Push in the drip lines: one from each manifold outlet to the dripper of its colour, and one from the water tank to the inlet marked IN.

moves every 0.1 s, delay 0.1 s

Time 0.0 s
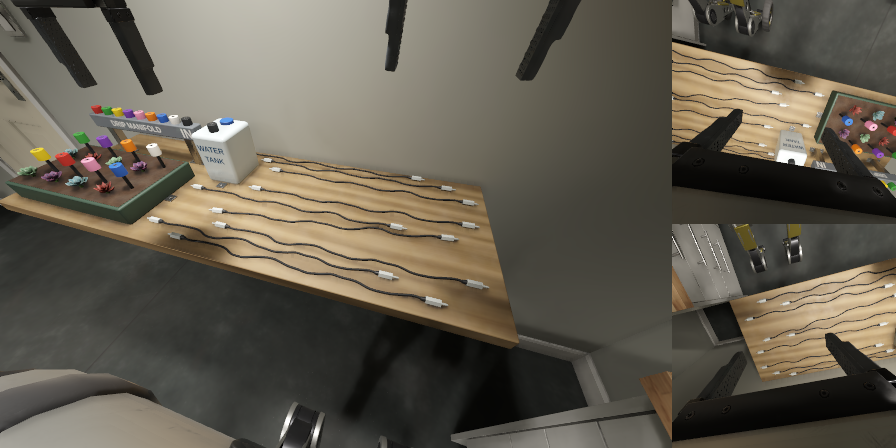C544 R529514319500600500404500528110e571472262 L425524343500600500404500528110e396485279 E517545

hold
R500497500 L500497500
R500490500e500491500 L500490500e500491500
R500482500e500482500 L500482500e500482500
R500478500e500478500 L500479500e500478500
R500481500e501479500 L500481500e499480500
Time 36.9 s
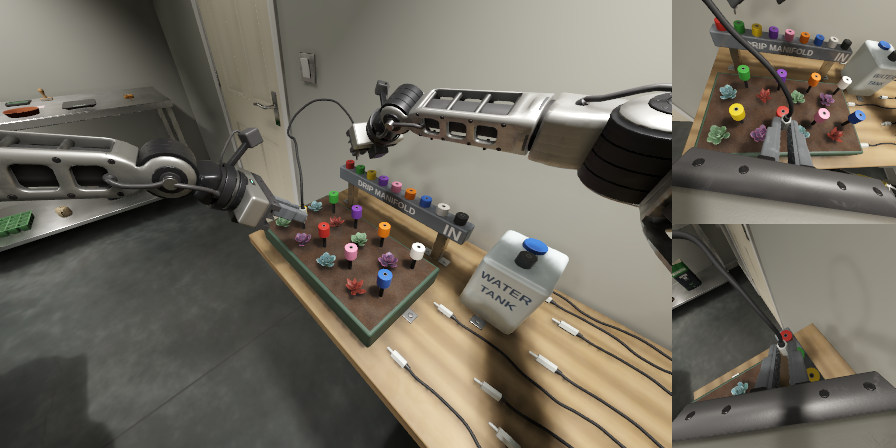C540 R514562401473564572594500535012e574522306 L484570342566564539551500414011e390516282 E500540

R495509514499500500500 L512507507
R494510518 L515509510
R493509518 L516509510
R494506516 L514507509
R496503511 L510504505
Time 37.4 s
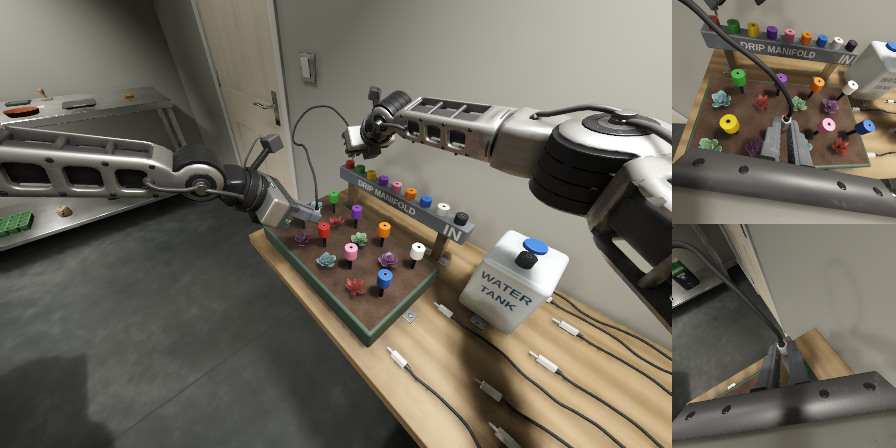C540 R511567409473565571594500535012e563528308 L491574346566564539551500414011e397516289 E500540

R498501507 L506501503
R499501503
L501500501
R500502500 L500502500
R500504500 L500504500499500500500
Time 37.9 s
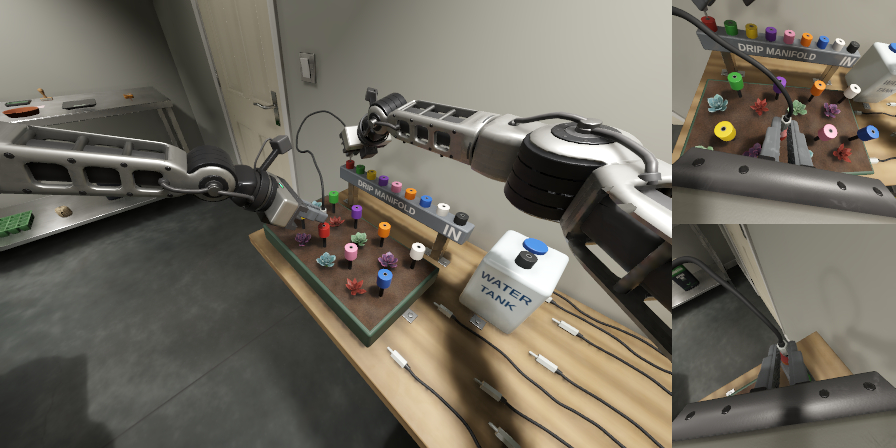C540 R510567411473565571594500535012e560529309 L493574347566564539551500414011e398516290 E500540

R500508500 L500508500
R500510500 L500510500
R500511500499500499500 L500510500500500501500
R500513500 L499511500
L499511500
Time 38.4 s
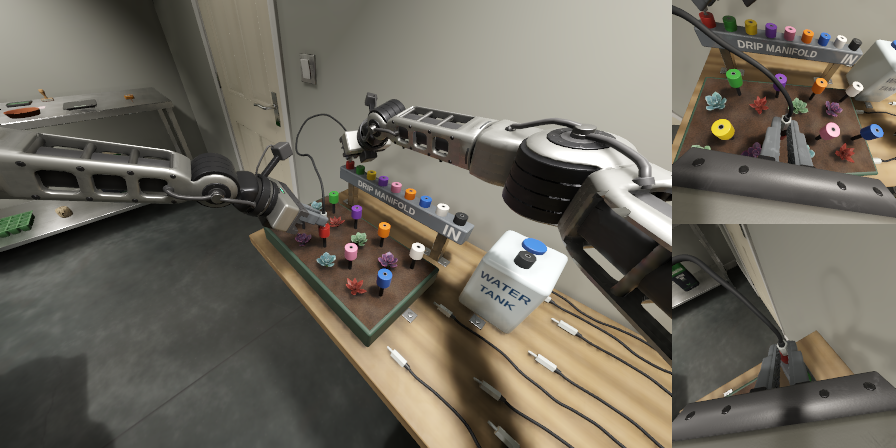C540 R510570412474564572594499535012e559531309 L493577348566564539551501414011e399518291 E500540

hold
hold
hold
R501514500497500499500 L499512500497500503500
R501518500496500499500 L499516500
R501522499495500499500 L499520500497500503500e507499505
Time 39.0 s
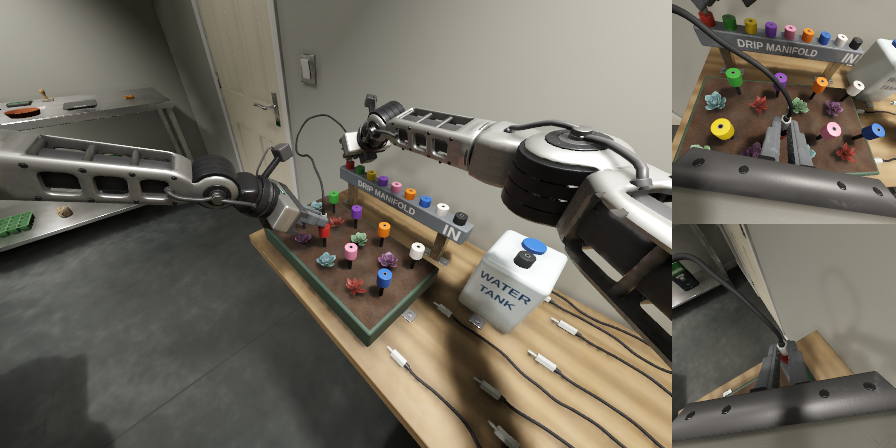C539 R510570412473564572594500535012e559531310 L493577348566564540551501414011e399518292 E500540

R501526499494500498500 L498523499496500504500e506501505
R501529498 L498526499495500505500
R501528498493500498500 L497529499495500506500
R501529498 L497529499
hold
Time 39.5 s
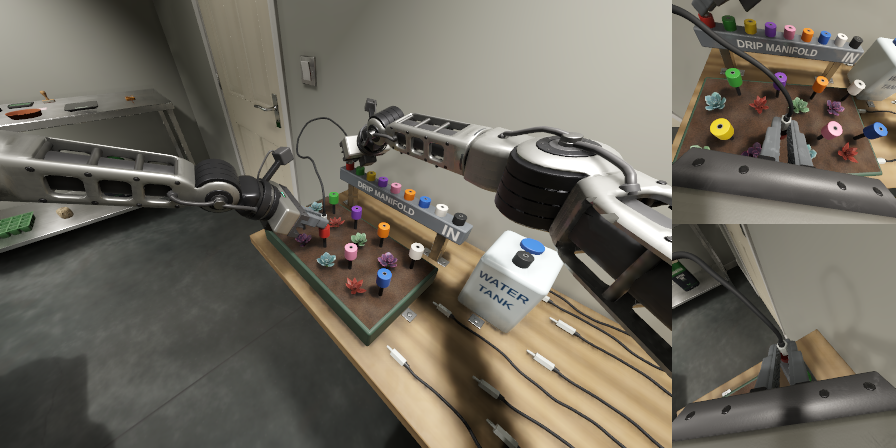C539 R510572413473564572594500535012e558533311 L493579349566563540550502414011e400518293 E500540

hold
hold
hold
R501526498494500497500 L498522499494500504500
R501522498 L498518499
R501518499495500498500 L498515500496500503500
